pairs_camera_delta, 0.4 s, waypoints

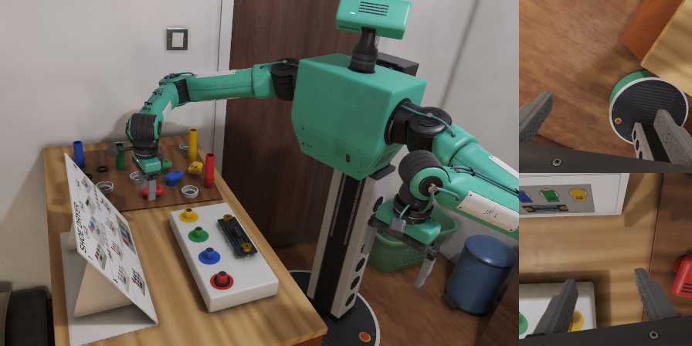R -336 51 1271, -10 86 50, -55 -47 69, 62. L 270 183 860, -10 86 49, -70 -41 58, 110. Base. Camera 833, 11 -86 -49

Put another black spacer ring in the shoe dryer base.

R: position x=-153 y=-44 z=+41 rotation rx=+0.2 ry=+1.9 rz=+0.8 | L: position x=+0 y=+0 z=+0 rotation rx=+0.0 ry=+0.0 rz=+0.0 | base forward=+0 left=+0 turn_left=+0.0
